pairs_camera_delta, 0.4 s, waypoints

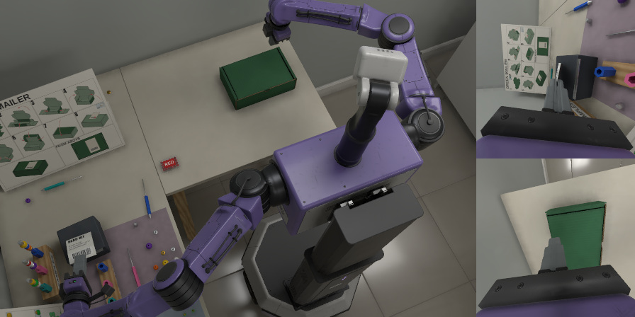R 120 -400 1650, -7 25 97, 39 90 -20, 0. L -446 289 1376, -17 -64 75, 8 75 66, 0. Base. Camera 2321, 0 -40 -91

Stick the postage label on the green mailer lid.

R: position x=-1 y=+0 z=+0 grip=+1 | L: position x=-1 y=-11 z=-24 rotation rx=+0.2 ry=+0.0 rz=+0.1 grip=-1 | base forward=+0 left=+0 turn_left=+0.0
